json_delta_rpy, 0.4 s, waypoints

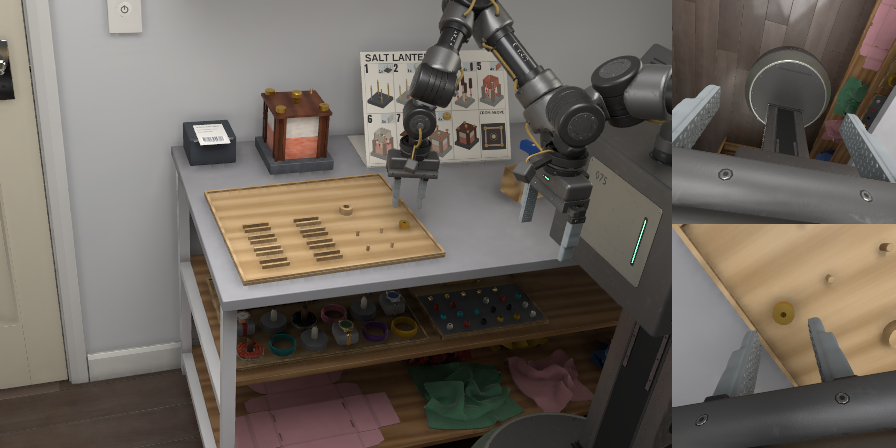R 366 -395 78, 0 0 -100, 96 -28 0, 44. L 370 112 307, 0 0 -100, 0 -100 0, 110. Base. Camera 1111 1043 982, -32 -79 -52, -94 33 8

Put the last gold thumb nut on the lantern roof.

{"right": {"position": {"x": -0.5, "y": 0.5, "z": -54.8}}, "left": {"position": {"x": 0.2, "y": 0.0, "z": 0.0}}, "base": {"forward": 0.1, "left": 0.0, "turn_left": 0.0}}
